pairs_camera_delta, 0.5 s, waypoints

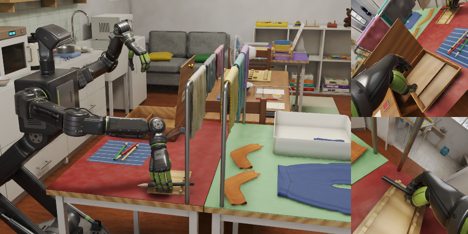R -22 251 1602, 21 93 28, -3 30 -95, 5, tips 15 35 124, 21 56 125, 4 53 125, -12 54 122, -27 58 109. L -191 -244 2208, 1 95 31, -84 -16 52, 50, tips 15 -14 124, 21 -79 126, 4 -80 126, -12 -80 122, -28 -81 109. Base. Camera 1527, -1 -95 -30

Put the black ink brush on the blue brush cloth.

R: position x=+0 y=+0 z=+0 grip=-5 thumb thumb_x=+1 thumb_y=+11 thumb_z=-2 index index_x=+0 index_y=-7 index_z=-1 middle middle_x=+0 middle_y=-2 middle_z=-1 ring ring_x=+0 ring_y=-6 ring_z=+0 little little_x=+0 little_y=-7 little_z=+0 | L: position x=+0 y=+0 z=+0 grip=+1 thumb thumb_x=+0 thumb_y=+0 thumb_z=+0 index index_x=+0 index_y=+0 index_z=+0 middle middle_x=+0 middle_y=+0 middle_z=+0 little little_x=+0 little_y=+0 little_z=-1 | base forward=+0 left=+0 turn_left=+0.0
